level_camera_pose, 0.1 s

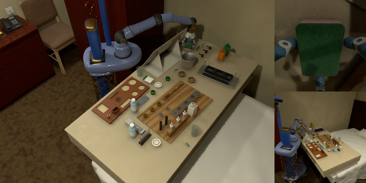R 422 1439 1871, 0 100 1, -63 -1 77, 87, tips 0 -52 147, 45 26 147, -45 26 146. Base. Camera 2332, -4 74 67, 100 5 0
R606860718500600501437499577087t500500500i500500500m500500500 B500500500

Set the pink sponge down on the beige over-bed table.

R606860718500600501437499577086t500502500i498499500m502499500
